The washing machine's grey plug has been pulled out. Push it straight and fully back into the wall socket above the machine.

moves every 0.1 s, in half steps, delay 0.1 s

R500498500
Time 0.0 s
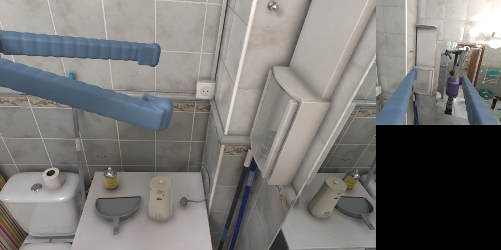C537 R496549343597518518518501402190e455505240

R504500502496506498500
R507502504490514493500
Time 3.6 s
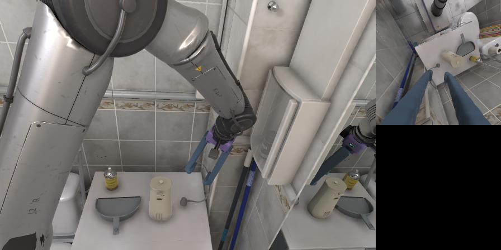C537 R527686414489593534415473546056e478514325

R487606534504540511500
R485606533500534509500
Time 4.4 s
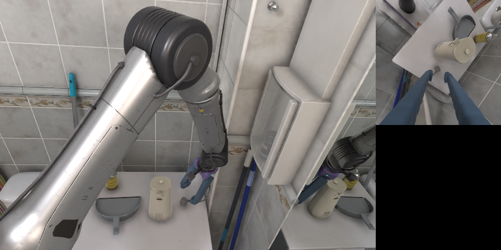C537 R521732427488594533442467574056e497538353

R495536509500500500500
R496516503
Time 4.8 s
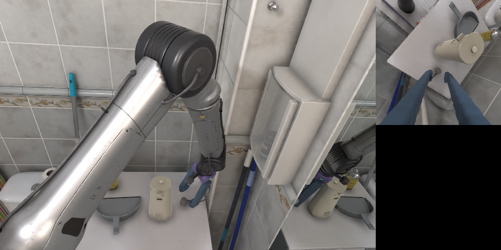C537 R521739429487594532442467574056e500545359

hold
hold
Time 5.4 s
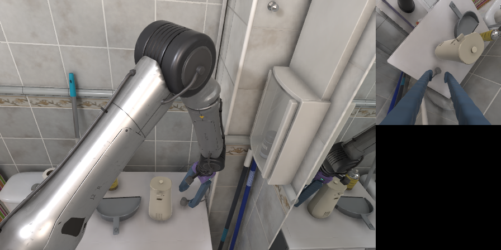C537 R521739429488594532442467574056e500545359

hold
R488506494
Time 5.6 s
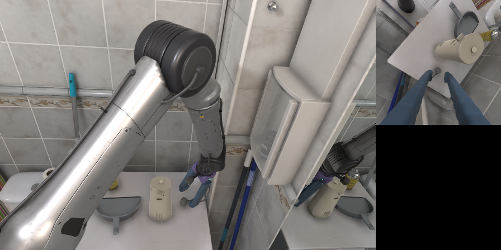C537 R521739429488594532442467574056e500545358

R475516487
R470528489500498496500
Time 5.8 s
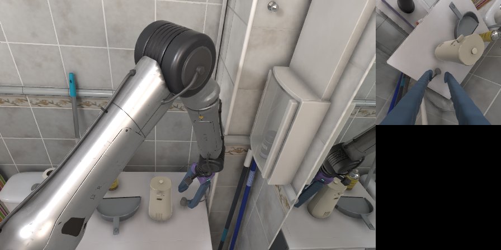C537 R519740428488594532442467574056e500545359

R472536493501498494492
R480538499500498496500
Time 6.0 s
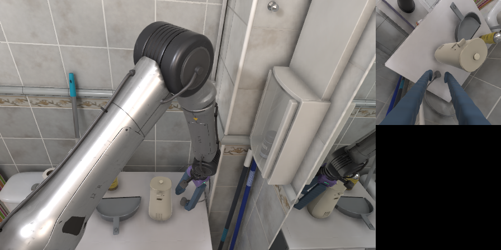C537 R516744428489594532441468574056e499546360

R491534504499500497495
R496524507
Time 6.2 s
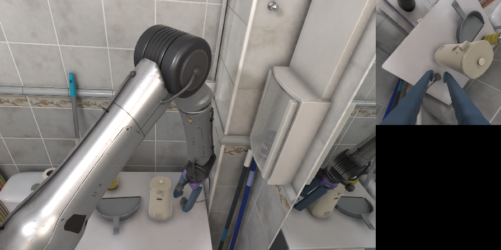C537 R514748428490594532440469573047e499548363

R497514505
R500506500
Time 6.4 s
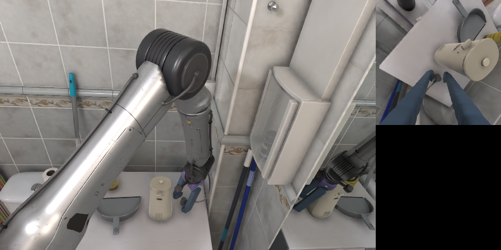C537 R513751429491594532440469574047e499551366

R501500498
hold
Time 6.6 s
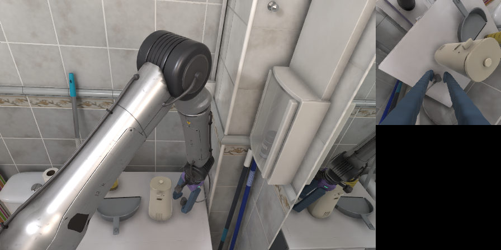C537 R514752429491594532440469574047e499552366

R498496499500500500460
R501498498500500500460
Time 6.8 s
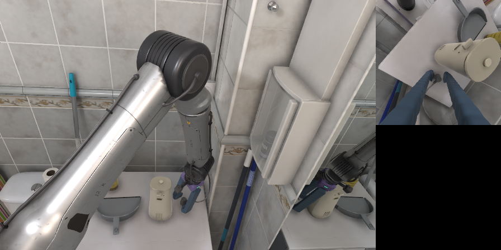C537 R513751429491594532440469574046e499552366

R501498498500500500462
hold
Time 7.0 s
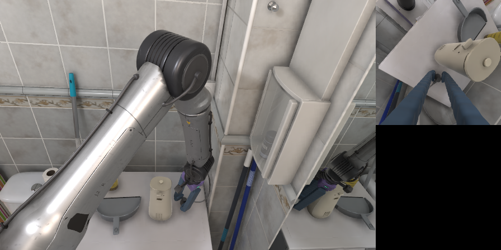C537 R514751429491594532440469574027e499552366

hold
hold
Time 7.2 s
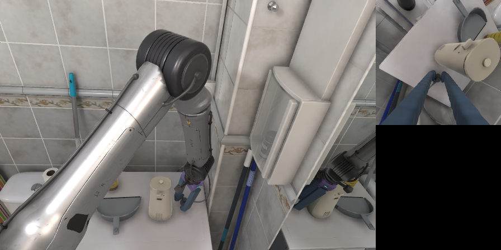C537 R514751429491594532440469574026e499551366

hold
hold
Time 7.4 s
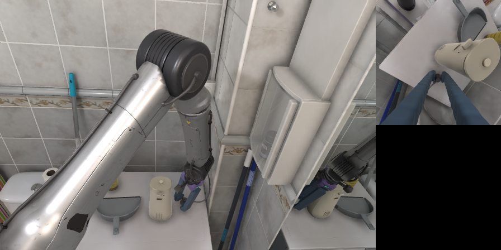C537 R514751429491594532440469574026e499551366

R499482511503498499500
R502460523505500498500
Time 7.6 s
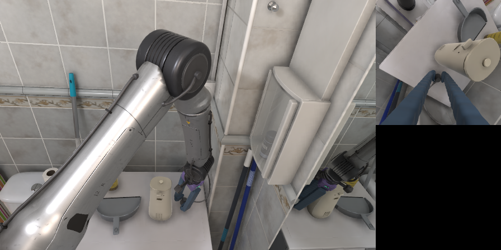C537 R514751429491594532440469574026e499551366

R503434533511506501500
R505414538514514507500
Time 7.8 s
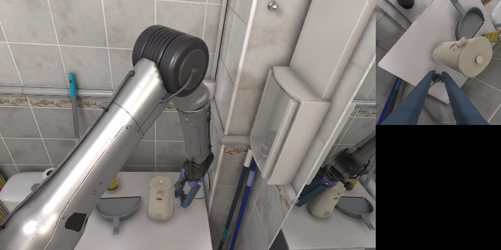C537 R514746432492594534440468573025e497549365

R506406541519526516500
R503404542522536527500
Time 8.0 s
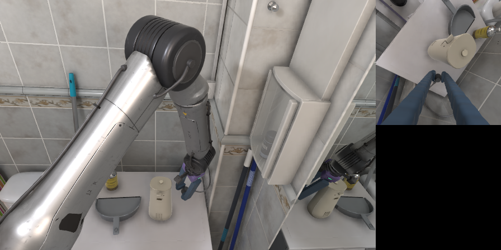C537 R514736437492591540446462575025e495544361

R503410542526542533500
R504418536527544536500
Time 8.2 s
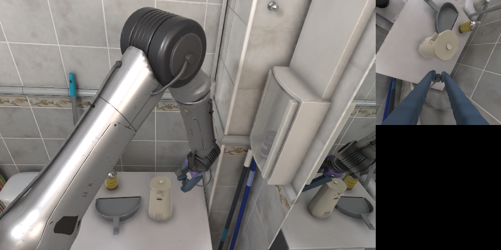C537 R514726441489587548463451579025e495539356

R503420533527542536500
R505418534527542536500
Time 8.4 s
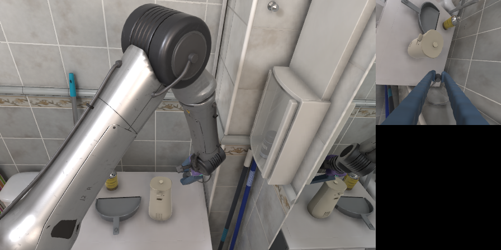C537 R515718445487580558483440579025e496537352

R504416536527540536500
R504414536527540536500
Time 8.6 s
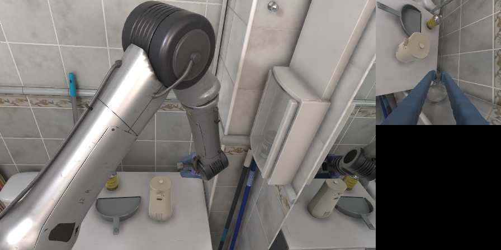C537 R515709449487573567504433574025e497535348

R504412536528538537500
R506408537531538536500
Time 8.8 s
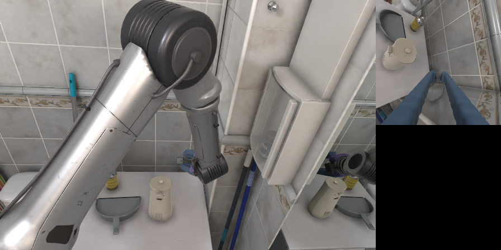C537 R515700453488565575524428566025e497534345

R508404538531538536500
R509402540534536535500
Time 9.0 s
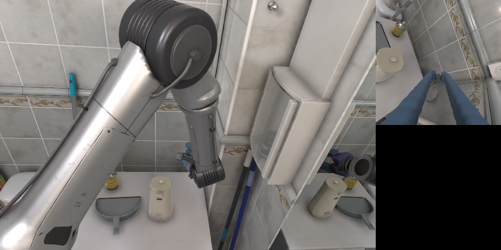C537 R516693456490557581538427556025e497532344

R509398540535536533500
R515396541537536532500
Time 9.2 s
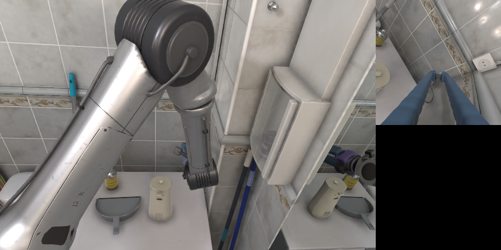C537 R517679462497544590559428538025e496531343

R517394542536532530500
R518392543537528525500
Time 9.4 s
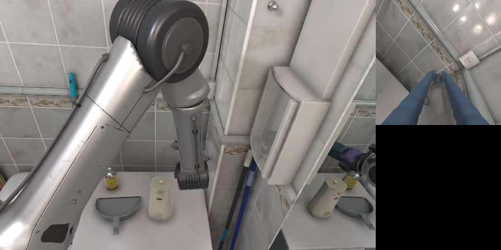C537 R519668466504533594571433520025e494531344

R521394542536522518500
R523396543532518507500
